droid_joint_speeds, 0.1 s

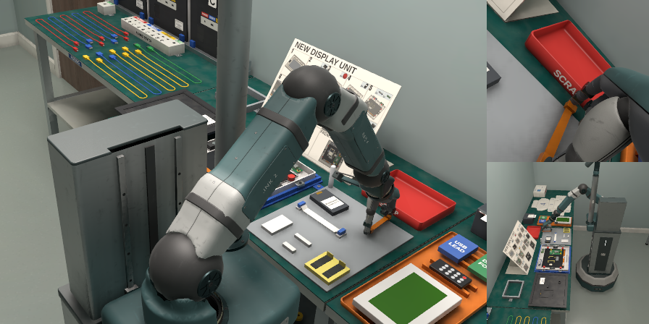R joints -97 46 96 1 1, -29 628 26, -1 0 -100, -11 99 0, 57, tips 15 -1 124, 15 99 125, 7 43 70. Torso joints 575. Base. Camera 632 -379 900, -65 55 -53, 62 78 4

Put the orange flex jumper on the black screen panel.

[0.07, -0.33, 0.29, 0.03, 0.08, 0.56, 0.000, 0.000, 0.000, 0.000, 0.000, 0.000, 0.000, 0.000, 0.000, 0.000, 0.000, 0.000, 0.00]
